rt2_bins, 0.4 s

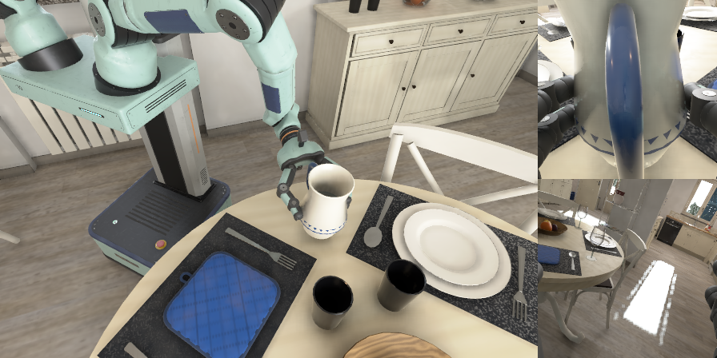R 469 -19 360, 42 90 -7, 87 -39 29, 152, tips 0 -92 177, 15 90 178, -15 90 178. L 153 784 101, 67 69 -27, 71 -70 0, 93, tips 0 60 176, 15 -52 178, -15 -57 178. Camera 592 874 620, -63 -32 -71, -45 89 0

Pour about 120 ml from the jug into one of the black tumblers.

0 128 128 128 128 128 128 0 128 128 128 128 128 128 128 128 128 128 129 129 126 129 128 125 128 128 128 128 128 128 128 128 128
